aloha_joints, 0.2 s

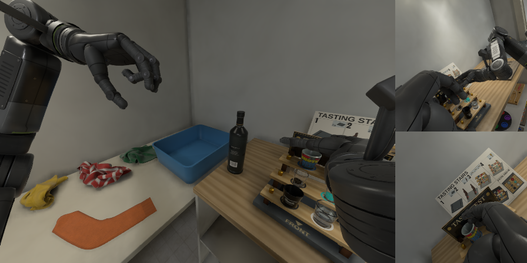R joints 153 35 -114 136 -121 99 16, 471 -158 296, 93 27 -26, 27 -96 -4, 96, tips 15 -13 123, 21 106 124, 3 106 125, -12 107 122, -27 101 104. L joints 113 53 -46 85 143 -89 -3, 355 190 418, -21 -52 -83, -30 84 -45, 45, tips 15 -17 124, 24 -77 125, 6 -77 125, -10 -40 66, -22 -40 59. Torso joints 208. Base. Head 14 17. Camera 150 24 447, 88 24 -41, 25 -97 -3
[1.980, 0.922, -0.807, 1.490, 2.496, -1.550, -0.045, 0.47, 0.015, -0.017, 0.124, 0.024, -0.077, 0.125, 0.006, -0.077, 0.125, -0.010, -0.040, 0.066, -0.022, -0.040, 0.059, 2.678, 0.616, -1.991, 2.375, -2.109, 1.729, 0.277, 1.00, 0.015, -0.013, 0.123, 0.021, 0.106, 0.124, 0.003, 0.106, 0.125, -0.012, 0.107, 0.122, -0.027, 0.101, 0.104, 0.208, 0.000, 0.000, 0.000, 0.250, 0.300]

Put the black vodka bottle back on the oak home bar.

[1.983, 0.920, -0.807, 1.489, 2.495, -1.552, -0.044, 0.47, 0.016, -0.017, 0.124, 0.024, -0.077, 0.125, 0.006, -0.077, 0.125, -0.010, -0.040, 0.066, -0.021, -0.040, 0.059, 2.730, 0.700, -2.033, 2.345, -2.087, 1.780, 0.210, 1.00, 0.015, -0.013, 0.123, 0.021, 0.105, 0.124, 0.004, 0.107, 0.125, -0.012, 0.107, 0.122, -0.028, 0.104, 0.102, 0.207, 0.000, 0.000, 0.000, 0.249, 0.301]
